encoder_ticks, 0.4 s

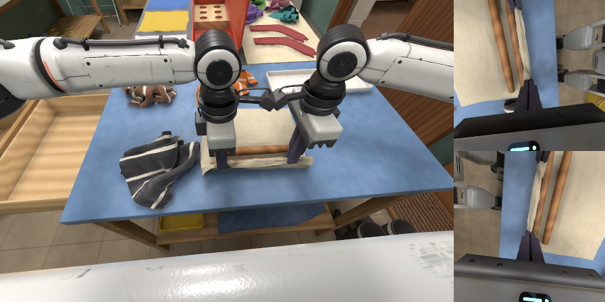R joints 81 50 -82 118 89 -95 -22, 378 -193 848, -6 0 -100, 100 1 -6, 2. L joints 90 12 -92 99 93 -88 -3, 376 -14 849, -6 0 -100, -100 0 6, 1. Torso joints 295. Base. Head -5 56. Camera 141 -6 1252, 56 -5 -83, -9 -100 0
2974,2612,1111,3394,3060,969,1796,2,3070,2181,1000,3173,3107,1044,2015,1,295,0,0,2048,1991,2685

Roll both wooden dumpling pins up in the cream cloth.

2981,2544,1113,3226,3112,924,1705,0,3053,2154,1020,3010,3166,1004,1881,0,295,0,0,2048,1991,2685
